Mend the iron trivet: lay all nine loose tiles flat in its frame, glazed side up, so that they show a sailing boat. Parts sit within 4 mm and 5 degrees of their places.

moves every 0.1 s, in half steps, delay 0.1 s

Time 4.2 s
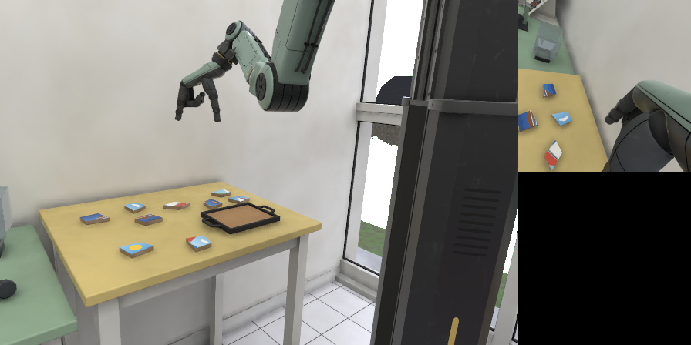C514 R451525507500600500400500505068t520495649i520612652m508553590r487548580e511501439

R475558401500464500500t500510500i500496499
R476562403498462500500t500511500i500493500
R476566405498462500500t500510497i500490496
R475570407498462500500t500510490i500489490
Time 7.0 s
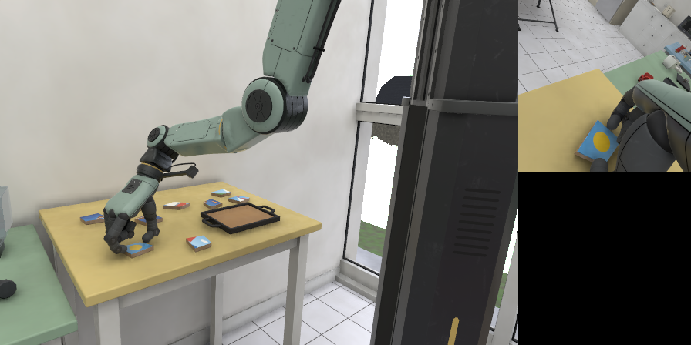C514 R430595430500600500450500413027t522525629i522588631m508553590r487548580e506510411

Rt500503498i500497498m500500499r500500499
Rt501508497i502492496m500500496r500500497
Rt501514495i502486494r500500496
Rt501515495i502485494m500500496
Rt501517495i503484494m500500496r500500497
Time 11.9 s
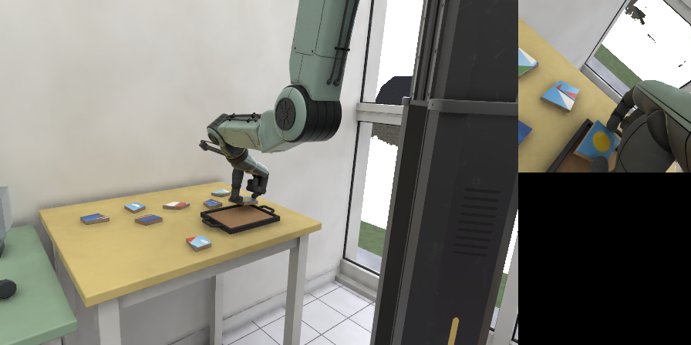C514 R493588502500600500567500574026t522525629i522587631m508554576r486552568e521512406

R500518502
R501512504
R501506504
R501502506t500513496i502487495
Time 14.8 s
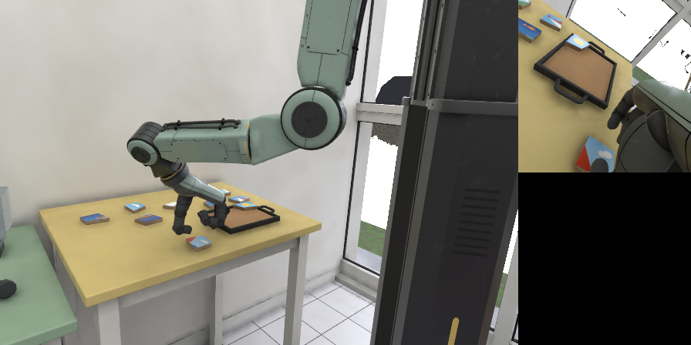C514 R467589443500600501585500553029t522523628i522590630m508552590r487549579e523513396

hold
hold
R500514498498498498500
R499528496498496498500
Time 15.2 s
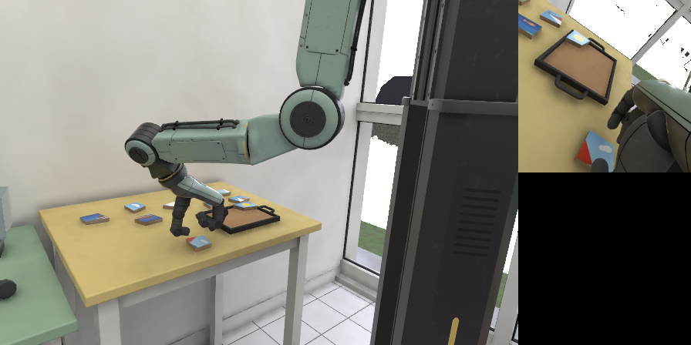C514 R466590442499600500585500553029t522523628i522590630m508552590r487549579e522513396

R498528498500496500500
R498518500t500502500i500498500
R500508500t500505500i500495500
R500504500t501508500i501492500
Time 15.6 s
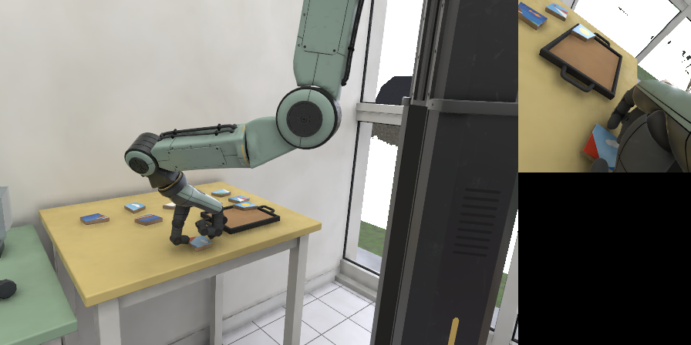C514 R466595441500600499584500555029t522523628i522590630m508552590r487549579e521513396

Rt500510500i501490500
Rt500502499i500498499
Rt501507497i501493497m500500497r500500497
Rt501513495i502487494m500500496
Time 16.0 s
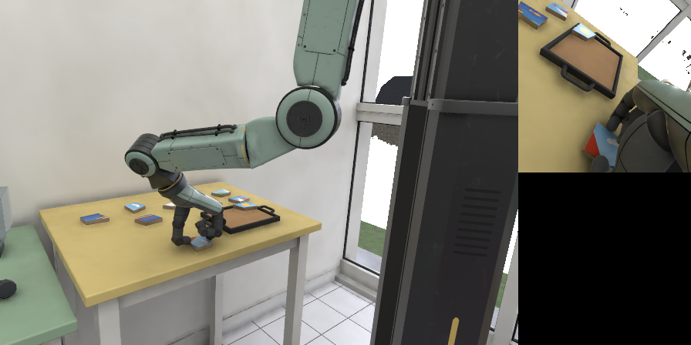C514 R466595441500600500584500555023t522526630i522585631m508552590r487549579e521513396

Rt501515495i502486494r500500496
Rt502516495i503484494m500500496r500500497
R500500500m500500496r500500497
R500498500m500500496r500500497
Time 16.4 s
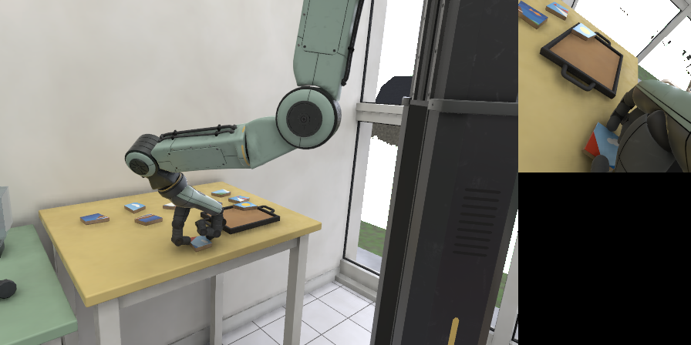C514 R466596441500600500584500555023t522526629i522585630m508552585r487549575e521513396

R500496500m500500496r500501497
R500486500m500500496r500501497
R500476502
R506462507500496500500t501517494m500501497r500501497
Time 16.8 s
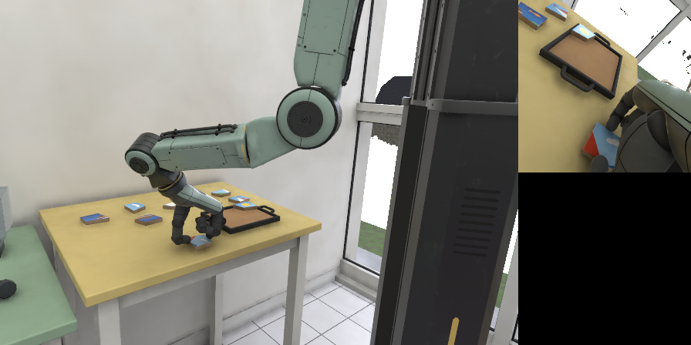C514 R466594441500600500584500555023t523526629i523585630m508552580r487550571e521513396

R512454518500490500500
R522458536500480500500
R531466551500472500500m500501499r499501499
R539480559502466500500
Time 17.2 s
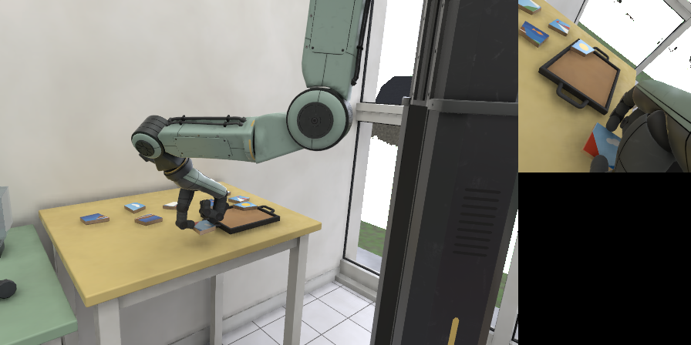C514 R468585446500600499579501561024t523526629i523585630m508553577r487551568e527513395

R540490563502460500500
R538496566502456500500
R538498566502454502500
R539502561502452502500
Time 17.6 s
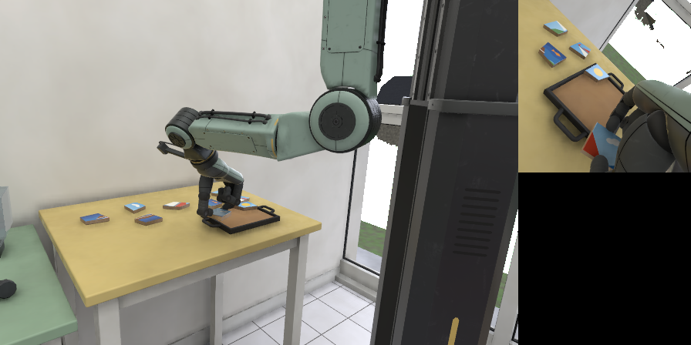C514 R477582459500600498558501582024t523526629i523585630m508554576r486551568e536513390

R539504559504452499500
R534504556504454499500
R529504549504456501500
R527504543504458501500
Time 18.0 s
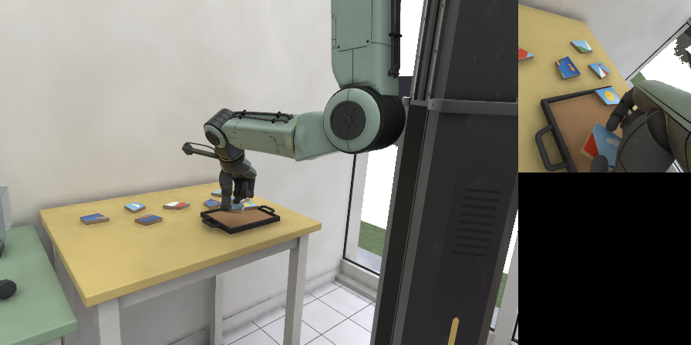C514 R485583473501600498525502597024t523526629i523585630m508554576r486551568e540512382

R525506540502462502500
R522506536502466502500
R521506534502468502500
R519506535502468500500
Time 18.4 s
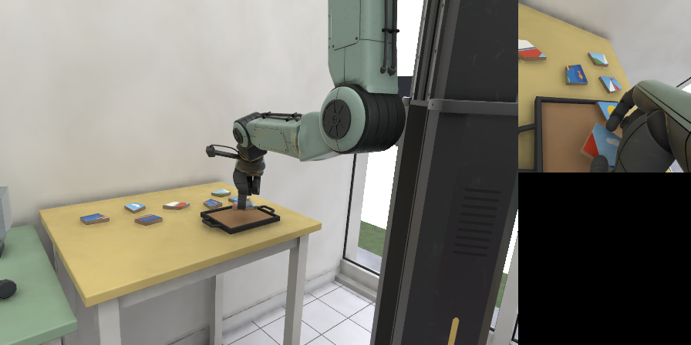C514 R490584481500600499496501600024t523526629i523585630m508554576r486551568e537512378

R519506533502468500500
R519506531502468502500
R521508530500468502500
R518506529502470500500
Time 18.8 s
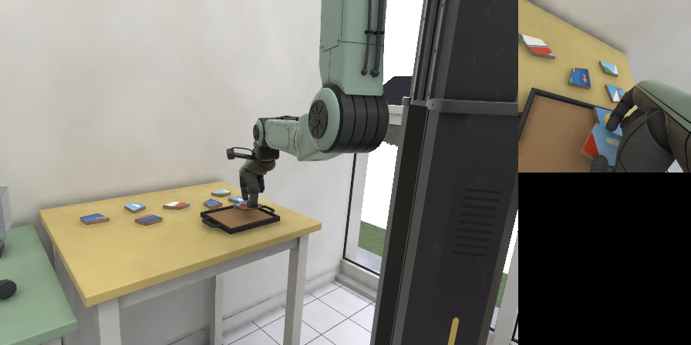C514 R494586489500600499471501596024t523526629i523585630m508554576r486551568e532512381

R515504523502474500500
R509502514500482500500
hold
R500500502
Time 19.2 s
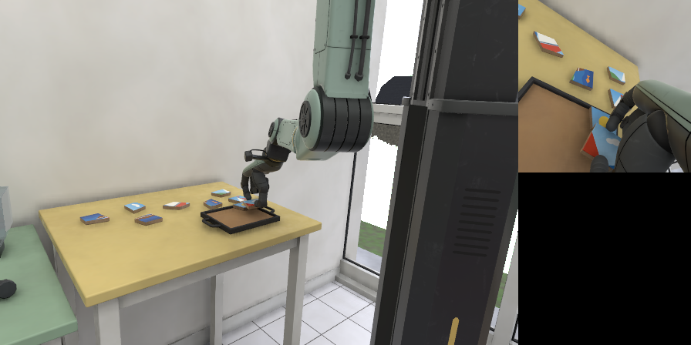C514 R498587494500600500453500589024t523526629i523585630m508554576r486551568e529513386

hold
hold
R500504500498500502500
R500510502494502509500
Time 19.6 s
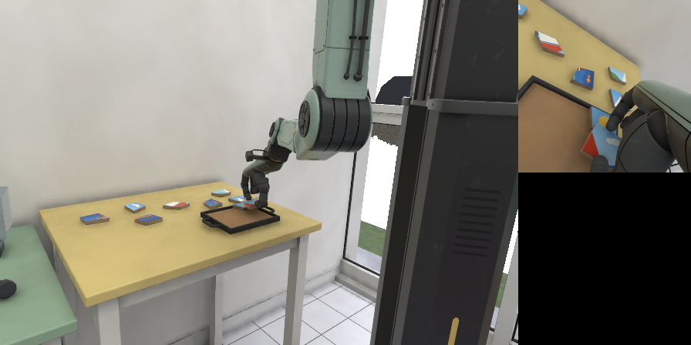C514 R498587494500600500453500588024t523526629i523585630m508554576r486551568e529513386

R498516502494502509500
R500520500497500505500
R500518500
R500508502
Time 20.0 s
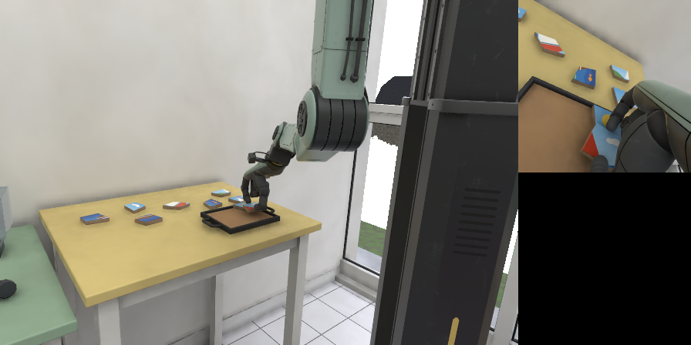C514 R497590494495600496454501589024t523526629i523585630m508554576r486551568e529513389

R501502504i502485495
R501498506t501516494i502486495
R501500506t501508498i501493498
Rt500499500i500500499
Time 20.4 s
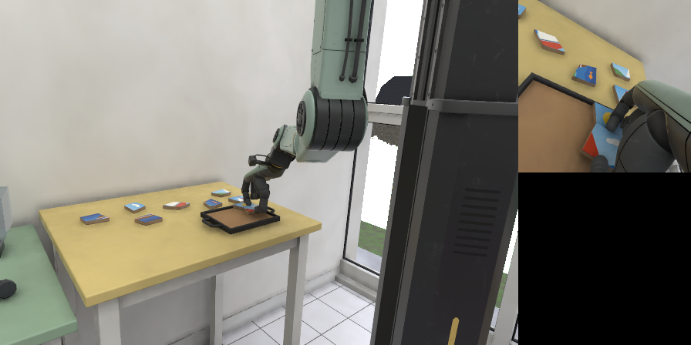C514 R498591495495600496454501589024t523526629i523585631m508554576r486551568e529513390

Ri500501500
Rt500499500
Rt500498500i500502500m500500501r500500501
Ri499503500m500499504r500499503
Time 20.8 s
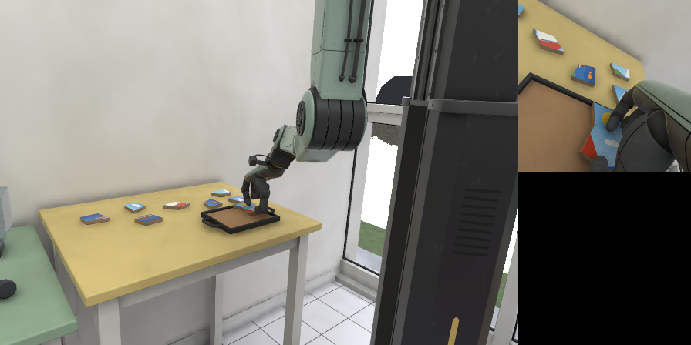C514 R498592495495600496454501589026t522525629i523586630m508554576r486551568e529513390

hold
R500496500t500499500
R500488500
R496478509500496500500t500498500i500502501m500499504r501499504
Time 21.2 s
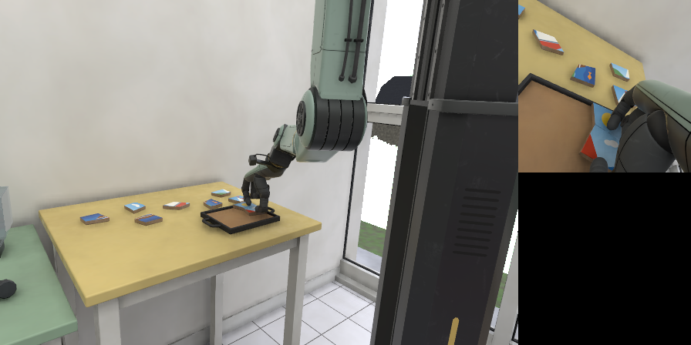C514 R498591495495600496454501589028t522523629i522588630m508553580r486550571e529513390

R487468527500490498500t499499500m500499506r501499506
R477468556502480498500m500500507r500499506
R466476585504468497500m500500505r500499505
R464492593503464495500i499500500m500500503
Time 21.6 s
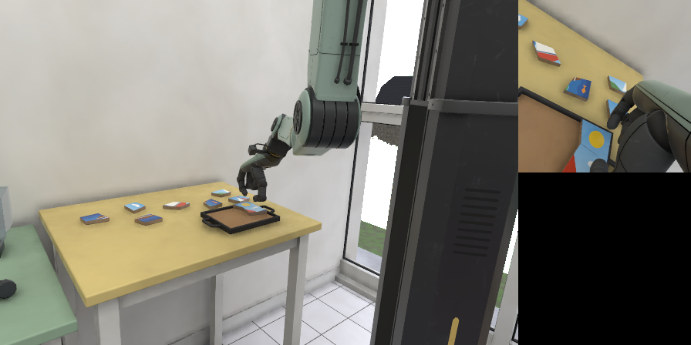C514 R494585504496600497444500583030t522522629i522590631m508552587r486549577e528513397

R467508587502468498500m500500502
R471520575502472500500r500500501
R476524564504474499500
R481524549504480499500
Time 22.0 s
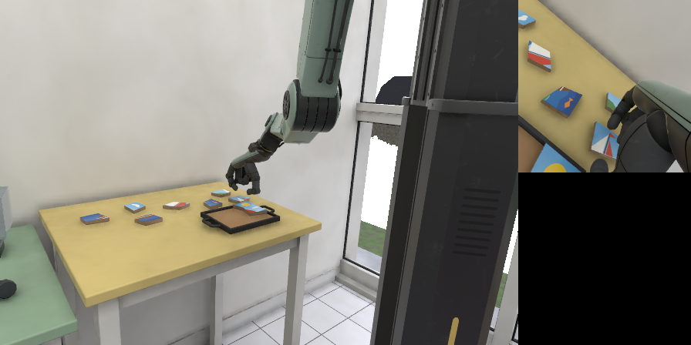C514 R487587522499600498425501567030t521522629i522590631m508552589r487548579e525509422

R488518531504488499500
R497510513
R500502500
hold
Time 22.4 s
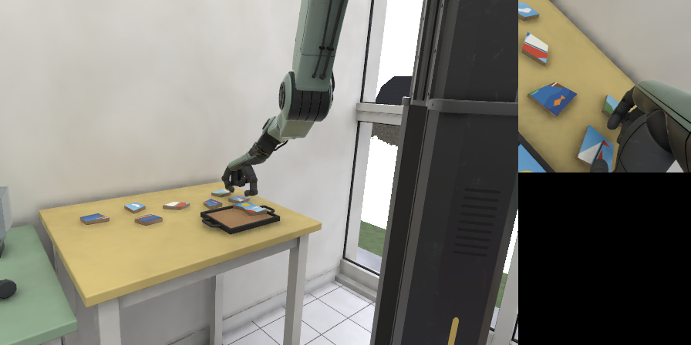C514 R485591528500600500420500560030t521522629i522590631m508552589r487548580e523505434

R500500498500500500500
hold
R500500502
hold
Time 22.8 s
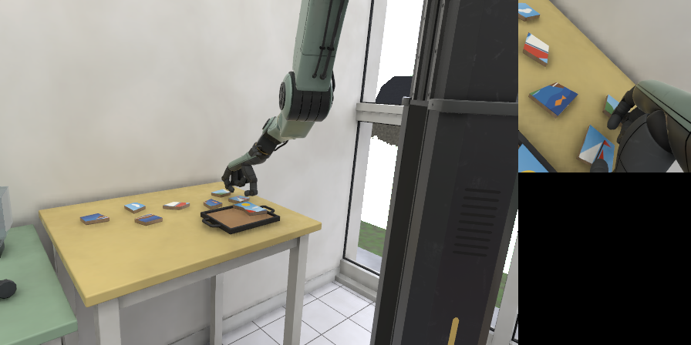C514 R485591528500600500420500560030t521522629i522590631m508552589r487548580e523505433

hold
hold
Re500508498
Re501514496
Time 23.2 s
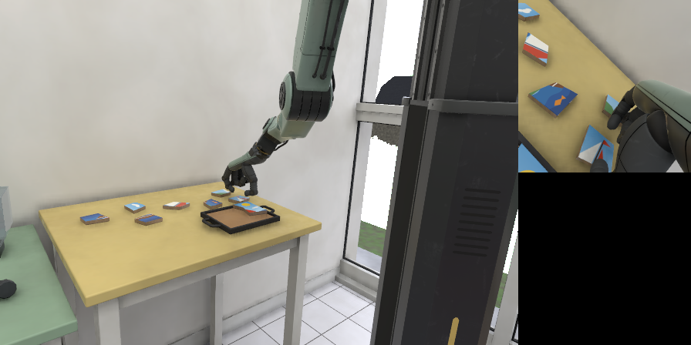C514 R485590528500600500420500560030t521522629i522590631m508552589r487548580e523505434

Re501520494
R500498500e501524494
Re500528492
Re500532492
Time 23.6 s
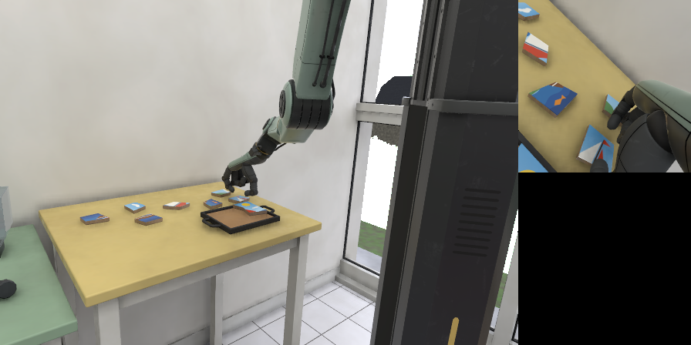C514 R485590528500600500420500560030t521522629i522590631m508552589r487548580e523509432

Re500536492
Re500540492
R500498500e501542494
Re501542496
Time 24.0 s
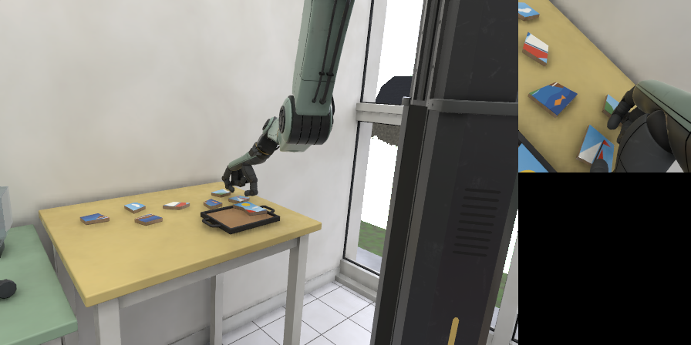C514 R485590528500600500420500560030t521522629i522590631m508552589r487548580e523517430

Re501542496
Re500542498
Re500542500
Re500542500
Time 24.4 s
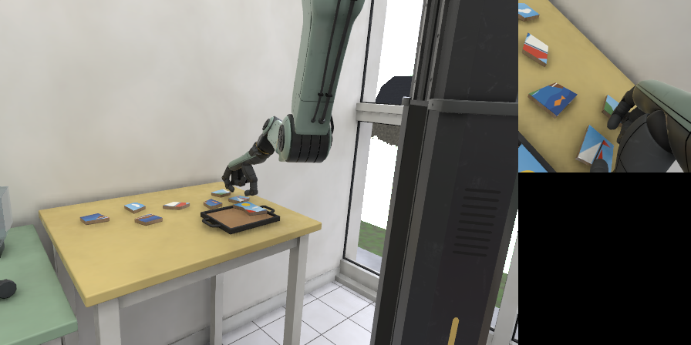C514 R485590528500600500420500560030t521522629i522590631m508552589r487548580e524527429

Re500542500
Re500540502
Re499538504
Re499538504
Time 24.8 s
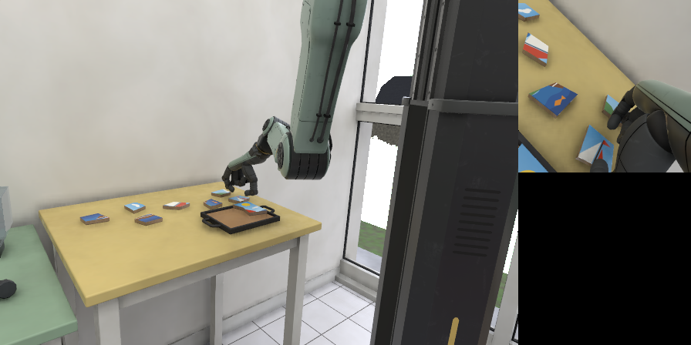C514 R485590528500600500420500560030t521522629i522590631m508552589r487548580e524536429

R500502500e499538504
Re499534506
Re499528506
Re499524506
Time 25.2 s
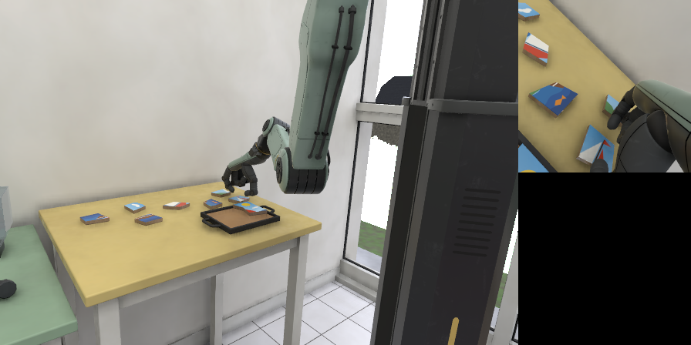C514 R485590528500600500420500560030t521522629i522590631m508552589r487548580e523544429

Re499520504
hold
Re500510502
R500502500
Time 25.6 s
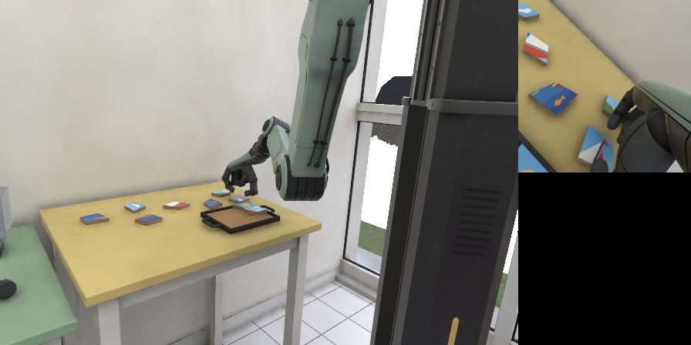C514 R485590528500600500420500560030t521522629i522590631m508552589r487548580e523548430

hold
hold
hold
R500510500
R500520502
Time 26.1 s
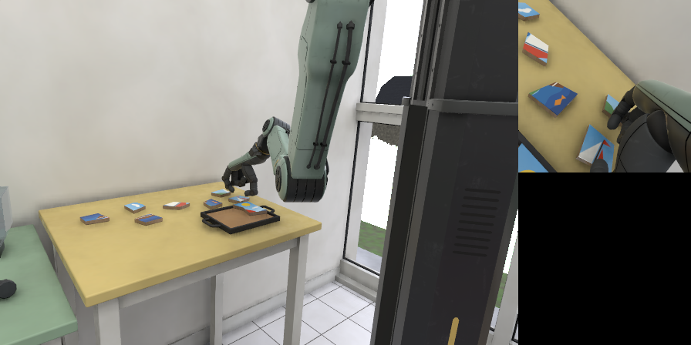C514 R485591528500600500420500560030t521522629i522590631m508552589r487548580e523549430

R500522500
R500516500502500500500t500502499i500499499
R500510500t501505499i501495499
Rt501508500i501492500
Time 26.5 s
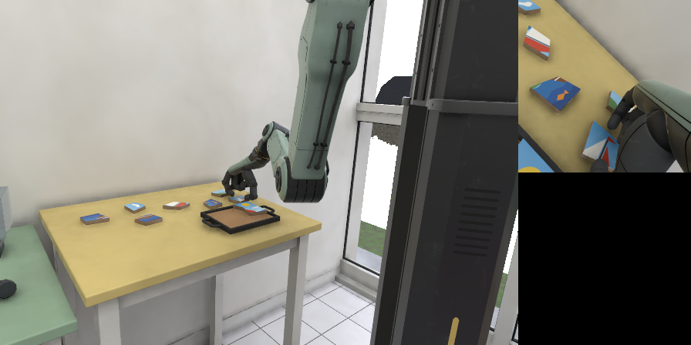C514 R485594528500600500420500560029t521523629i522590631m508552589r487548580e523550430

R500502500t500510500i501490500
Rt500502500i500499500
Rt501503498i501497498m500500498r500500498
Ri501496497m500500497r500500497
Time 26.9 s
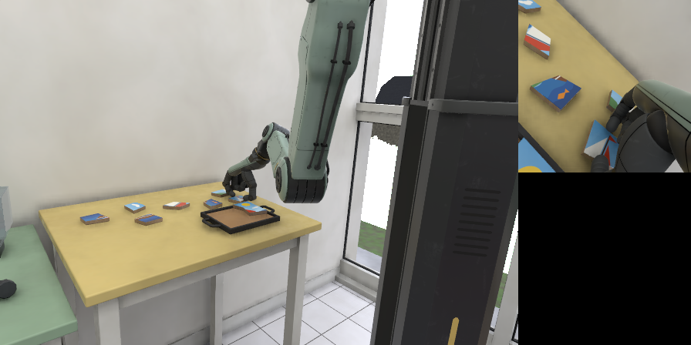C514 R485595528500600500420500560022t522527630i522585631m508552589r487548580e523550430

Rt501506498i501494498m500500496r500500496
Ri501493498m500500496r500500497
Rt500507498m500500497r500501497
R500500500t500508498i501492498m500500497
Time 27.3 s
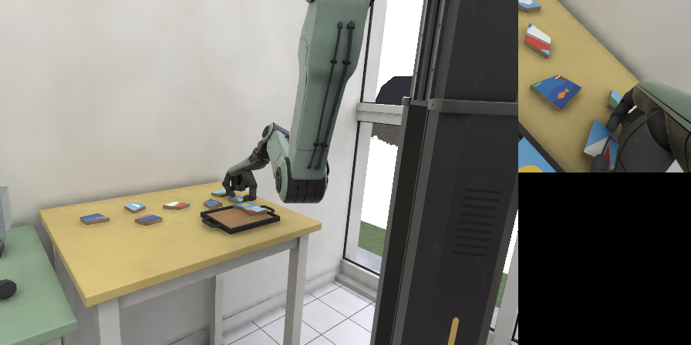C514 R485595528500600500420500560023t522527629i523585630m508553585r487549576e523550430

R500496500
R500486500t500509497i501491497m500500498r500500498
R499476496t501510497i502490496
R498462482
